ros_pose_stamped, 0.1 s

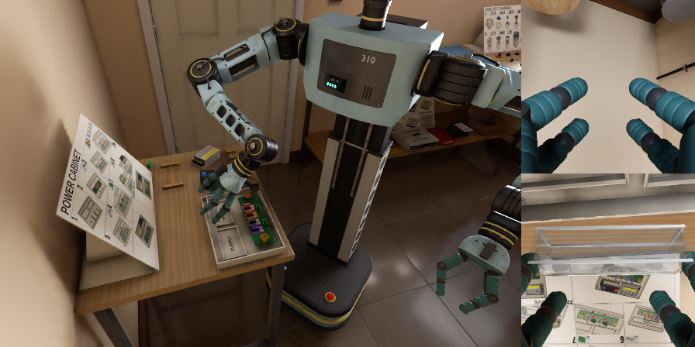R 491 -199 100, 52 -44 -73, 65 76 1, 101, tips 18 -57 131, 19 61 131, -19 43 133, -19 -43 133. L 423 411 151, 76 -13 -64, 17 99 0, 30, tips 19 23 131, 19 -23 131, -19 -24 131, -19 23 131. Base. Camera 920 290 733, -62 -45 -64, -60 80 2
right_pose: {position: {x: 0.4908, y: -0.1990, z: 0.0996}, orientation: {x: 0.323, y: 0.873, z: -0.123, w: 0.345}}
right_gripper: {position: 0.1014}
right_thumb: {thumb_x: 0.0183, thumb_y: -0.0569, thumb_z: 0.1308}
right_index: {index_x: 0.0186, index_y: 0.0606, index_z: 0.1307}
right_middle: {middle_x: -0.0186, middle_y: 0.0431, middle_z: 0.1332}
right_ring: {ring_x: -0.0186, ring_y: -0.0433, ring_z: 0.1331}
left_pose: {position: {x: 0.4225, y: 0.4113, z: 0.1511}, orientation: {x: 0.079, y: 0.903, z: -0.036, w: 0.422}}
left_gripper: {position: 0.0302}
left_thumb: {thumb_x: 0.0189, thumb_y: 0.0232, thumb_z: 0.1310}
left_index: {index_x: 0.0186, index_y: -0.0232, index_z: 0.1312}
left_middle: {middle_x: -0.0186, middle_y: -0.0238, middle_z: 0.1308}
left_ring: {ring_x: -0.0186, ring_y: 0.0233, ring_z: 0.1310}
base: {forward: 0.0000, left: 0.0000, turn_left: 0.000}

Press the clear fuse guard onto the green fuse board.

right_pose: {position: {x: 0.4462, y: -0.1450, z: 0.1085}, orientation: {x: 0.303, y: 0.881, z: -0.120, w: 0.344}}
right_gripper: {position: 0.0846}
right_thumb: {thumb_x: 0.0183, thumb_y: -0.0259, thumb_z: 0.1313}
right_index: {index_x: 0.0186, index_y: 0.0135, index_z: 0.1292}
right_middle: {middle_x: -0.0186, middle_y: 0.0115, middle_z: 0.1278}
right_ring: {ring_x: -0.0186, ring_y: -0.0117, ring_z: 0.1277}
left_pose: {position: {x: 0.4226, y: 0.4114, z: 0.1512}, orientation: {x: 0.079, y: 0.903, z: -0.036, w: 0.421}}
left_thumb: {thumb_x: 0.0189, thumb_y: 0.0234, thumb_z: 0.1310}
left_index: {index_x: 0.0186, index_y: -0.0227, index_z: 0.1312}
left_middle: {middle_x: -0.0186, middle_y: -0.0241, middle_z: 0.1308}
left_ring: {ring_x: -0.0186, ring_y: 0.0230, ring_z: 0.1309}
base: {forward: 0.0001, left: -0.0001, turn_left: 0.000}
